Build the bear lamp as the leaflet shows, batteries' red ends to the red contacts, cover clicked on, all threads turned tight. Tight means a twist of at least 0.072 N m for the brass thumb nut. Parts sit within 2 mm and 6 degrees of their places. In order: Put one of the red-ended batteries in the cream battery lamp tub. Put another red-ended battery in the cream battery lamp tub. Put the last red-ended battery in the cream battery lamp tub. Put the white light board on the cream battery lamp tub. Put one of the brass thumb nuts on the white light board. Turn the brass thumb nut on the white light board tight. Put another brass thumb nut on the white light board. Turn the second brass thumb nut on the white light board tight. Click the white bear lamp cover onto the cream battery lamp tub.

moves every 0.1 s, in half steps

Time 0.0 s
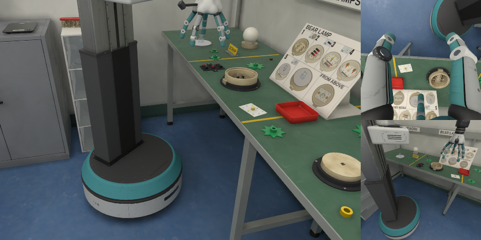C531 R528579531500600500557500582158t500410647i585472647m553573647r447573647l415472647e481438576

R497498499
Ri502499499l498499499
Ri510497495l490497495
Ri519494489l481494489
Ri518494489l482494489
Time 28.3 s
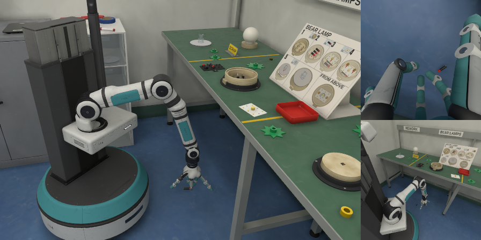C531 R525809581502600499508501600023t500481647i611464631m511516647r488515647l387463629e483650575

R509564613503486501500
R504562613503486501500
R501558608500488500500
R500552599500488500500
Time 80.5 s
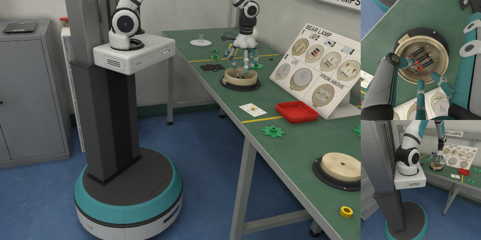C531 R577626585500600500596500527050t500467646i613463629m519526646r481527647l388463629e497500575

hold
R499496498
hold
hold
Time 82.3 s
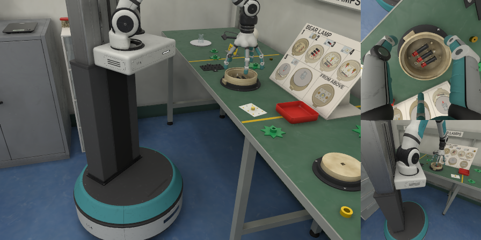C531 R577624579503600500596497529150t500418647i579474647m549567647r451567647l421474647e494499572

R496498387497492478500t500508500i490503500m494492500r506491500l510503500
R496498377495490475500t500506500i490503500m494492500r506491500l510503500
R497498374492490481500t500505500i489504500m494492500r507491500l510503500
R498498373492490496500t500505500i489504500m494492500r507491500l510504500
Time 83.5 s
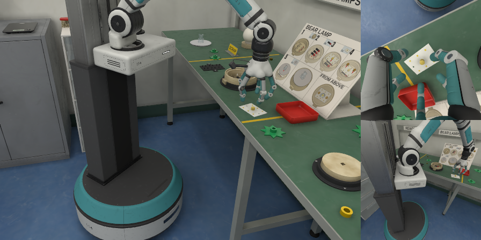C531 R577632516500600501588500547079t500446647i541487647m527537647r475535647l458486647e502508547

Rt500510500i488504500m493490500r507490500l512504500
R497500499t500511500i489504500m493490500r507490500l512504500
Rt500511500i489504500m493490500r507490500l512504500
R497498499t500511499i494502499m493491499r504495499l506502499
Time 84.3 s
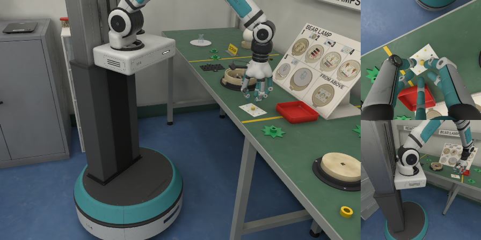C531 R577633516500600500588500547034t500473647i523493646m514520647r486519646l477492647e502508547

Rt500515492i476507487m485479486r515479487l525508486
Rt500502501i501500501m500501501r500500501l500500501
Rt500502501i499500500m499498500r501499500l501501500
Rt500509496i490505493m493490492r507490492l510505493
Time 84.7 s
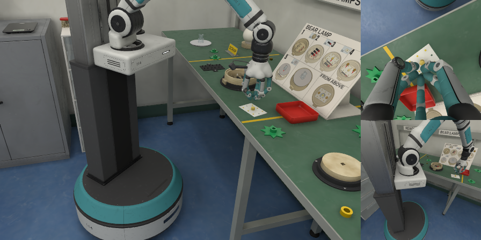C531 R577633516500600500588500547018t500479645i514495643m509512644r491512644l486495644e502508547

Rt500498502i508498503m505506503r495506503l493498503
hold
Rl488497506
Rr497505502
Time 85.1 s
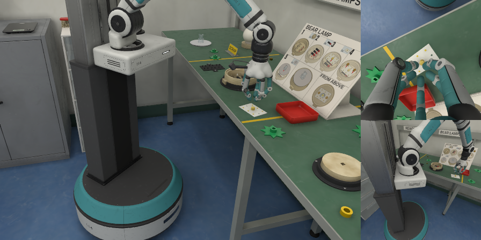C531 R577633516500600500588500547026t500478646i520494645m512517646r487517646l481493646e502508547

R497500499
R499514503
R501528504
R502540503
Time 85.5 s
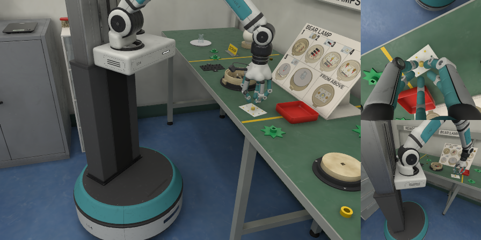C531 R578636517500600500588500547029t500477647i522493646m514518647r487518646l479493647e504509546

R501544502
R498536501498500501500
R497522499
R497508499
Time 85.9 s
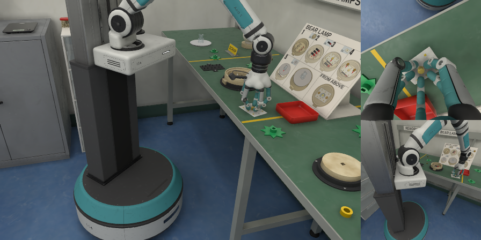C531 R578644517500600500588501547030t500477647i522493646m514518647r487518646l479493647e507513545

R497502499
hold
hold
Rt500502500i499500501m499499500r501499501l502501500
Rt500506500i496501501m497496500r503496501l505502500
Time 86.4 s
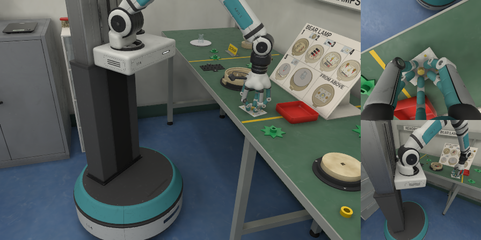C531 R578644517500600499588501547029t500478647i522493646m514518647r487518647l479493647e508513545

Rt500509500i493502500m495493500r505493500l508503500
Rt500506500i490503500m494492500r504495500l505502500
Rt500506500i494502500m496495500r504495500l506502500
Rt500504500i494502500m497496500r503495500l505501500
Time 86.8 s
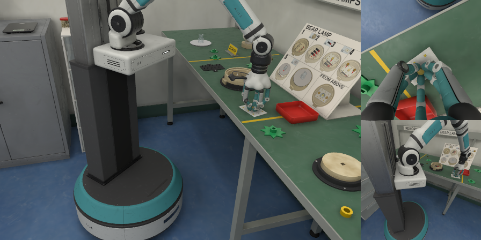C531 R578644517500600499588501547014t500485647i514495647m509512647r491513647l485495647e508513545

Rt500505498i495502497m496496497r504495497l506502497
Rt500510493i487504491m491488491r508488491l514504491
Rt500512491i485505488m489486488r510486488l516505488
Rt500510494i488504492m492489491r507489492l512504492
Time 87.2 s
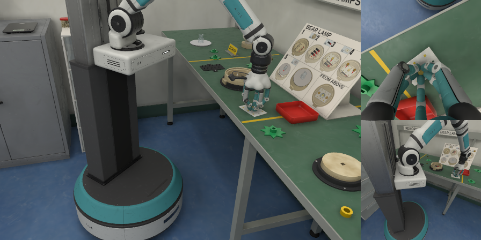C531 R578644517500600499588501547011t500487646i513496646m508510647r492511647l487496646e508513545

Rt500511494i487504492m491488491r508488491l514505491
Rm491488491
hold
R497494499
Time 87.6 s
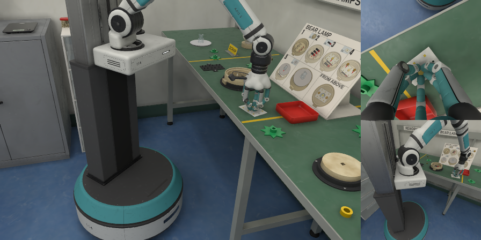C531 R578644517500600499588501547011t500487646i513496646m508510646r492511646l487496646e508513545

R497478499
R497454502
R497422507
R497404521499502496500
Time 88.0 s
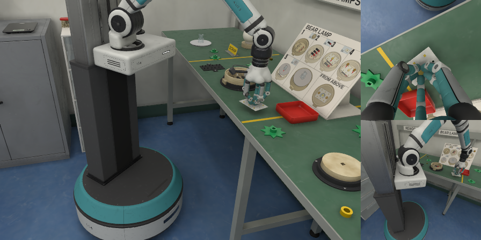C531 R578635518500600499588501547011t500487646i513496646m508510646r492511646l487496646e503509547

R495416557496508483500t500512493i486505491m490487490r509487490l515505490
R494442594495512472500t500511494i487504492m491487491r508488491l514504491
R492470617496512462500
R489488623498512458500
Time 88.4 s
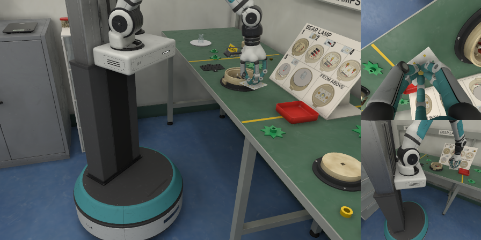C531 R578622535518598495590485541011t500487646i513496646m508510646r492511646l487496646e489497558

R491498625504512471500t500512493i486505492m490487490r509487491l515505491
R495500624510510493500t500513492i484505490m489485488r510485489l517506489
R498500625512510521500t500515491i482506488m487483486r511484487l519506487
R499498624510510539500t500516490i481506487m487482485r512483486l520506486
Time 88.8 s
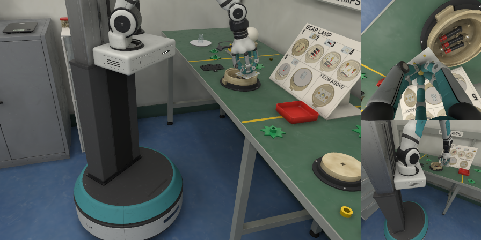C531 R577622562525597497592478532010t500487646i512496646m508510646r492511646l487496646e485494567

R499502616506512542500m487482486
R499510602504510534500i482506488r512483487
R499520566502506521500
R497526528
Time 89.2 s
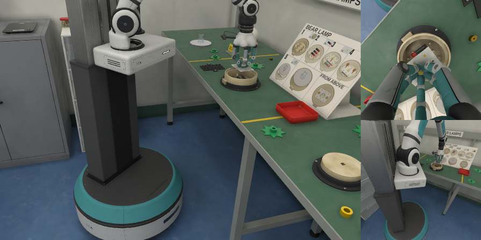C531 R577625583501600499597500525010t500487646i512496646m508510646r492511646l487496646e496500575

R497520507
R497508499
R497500499502500499500
hold
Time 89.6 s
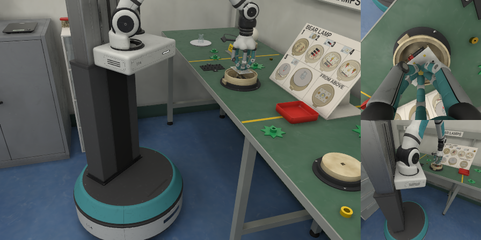C531 R577628584500600500597500525010t500487646i512496646m508510646r492511646l487496646e497501575

hold
hold
R498518501500504500500
R499538503501508502500
R499542503501506502500
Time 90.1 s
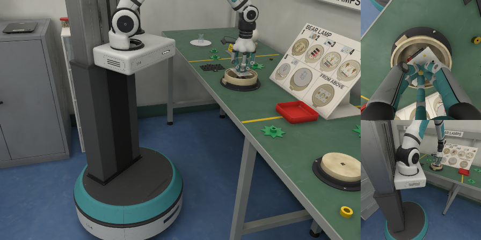C531 R577632585500600500598500522010t500487646i512496646m508510646r492511646l487496646e500503575

R498534501500504500500
R497524499
R496516498
R499506498
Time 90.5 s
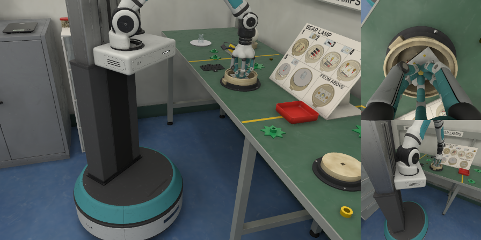C531 R577638585499600500598501520010t500487646i512496646m508510646r492511646l487496646e503505576

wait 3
Rt500508496i491503495m493491494r506491494l511503494
R497498499t500501500i499500500m500499500r500499500l501500500
R497496499t500499500i501500500m500501500r500501500l499500500
R497496499m500501500
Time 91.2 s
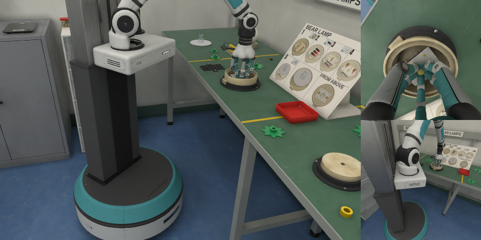C531 R577638585499600500598501520014t500485647i514495646m509512647r491512647l486495647e503505576

R497494499t500499499i501500499m500500499r500500499l500500499
R497486499m501501499r499500499l499500499
R497468499t500495499i504498499m503504499r497504499l496498499
R498452504501494497500t500491500i507498500m505507500r495507500l492497500
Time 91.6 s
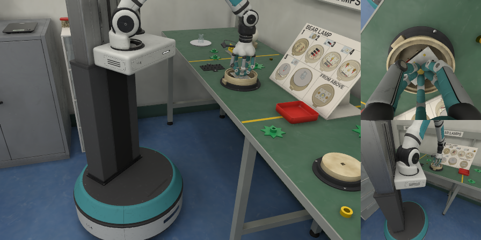C531 R577634585500600500598500521019t500482646i516495645m511514646r490514645l484495645e501504576

R498438526500470493500r496506501l493498501
R500436550501442487500t500496501m502504501r497503501l496499501
R501458569499418477500i502499501
R504484580497406468500
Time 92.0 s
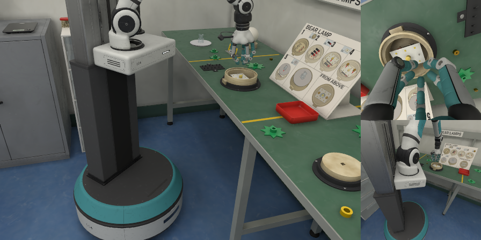C531 R578624597512599502577489563030t500477647i521493646m514519646r486518646l478493646e493498578

R504496584494400473500
R505498586487398485500
R509498588483398504500
R511502587480400521500
